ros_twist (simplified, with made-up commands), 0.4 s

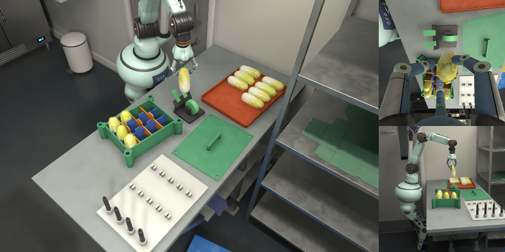R 407 -199 305, -6 7 -100, 79 -61 -10, 43, tips 0 -24 145, 30 13 146, -29 12 146. Base. Camera 1125 -1050 1152, -42 53 -74, 78 63 1

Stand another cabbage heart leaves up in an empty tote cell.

twist: {linear: {x: -0.079, y: -0.216, z: 0.017}, angular: {x: 0.04, y: 0.07, z: -0.30}}
gripper: {position: 0.029}
thumb: {thumb_x: 0.000, thumb_y: 0.000, thumb_z: 0.000}
index: {index_x: 0.000, index_y: 0.000, index_z: 0.000}
middle: {middle_x: 0.000, middle_y: 0.000, middle_z: 0.000}
cmd_vel: {linear: {x: 0.000, y: 0.000}, angular: {z: 0.000}}
